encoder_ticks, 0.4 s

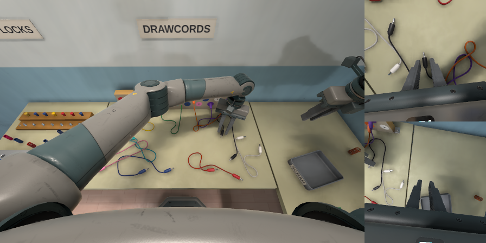R joints 111 89 -111 128 -98 80 -140, 452 -485 207, 21 0 -98, 0 -100 0, 20. L joints 68 -15 -89 62 -102 93 55, 499 -207 23, -20 8 -98, 38 93 0, 26. Torso joints 796. Base. Head 0 56. Camera 126 -4 663, 56 0 -83, 0 -100 0
3306,3056,780,3502,931,2955,454,20,2822,1876,1034,2754,888,3104,2679,26,796,0,0,2048,2048,2685

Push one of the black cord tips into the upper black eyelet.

3306,3056,779,3502,932,2955,454,20,2816,1872,1029,2741,884,3097,2672,0,796,0,0,2048,2048,2685
